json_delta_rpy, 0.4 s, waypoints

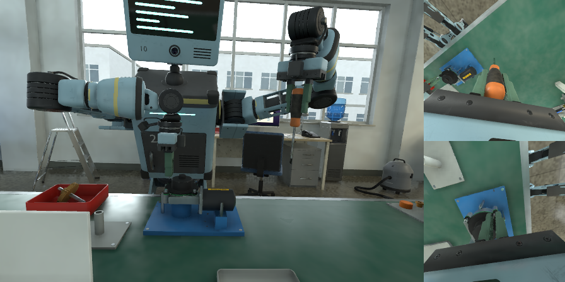R 365 17 127, 0 -1 -100, -100 3 0, 8. L 430 362 329, -1 -1 -100, 72 69 -1, 29. Base. Camera 995 107 318, -99 5 -15, 5 100 4

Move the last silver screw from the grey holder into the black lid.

{"right": {"position": {"x": -0.4, "y": 2.1, "z": -5.1}, "rotation": {"roll": 0.2, "pitch": 0.0, "yaw": 0.0}, "grip": 0.00}, "left": {"position": {"x": 0.2, "y": -0.7, "z": 0.0}, "grip": 0.00}, "base": {"forward": -0.1, "left": 0.1, "turn_left": 0.0}}
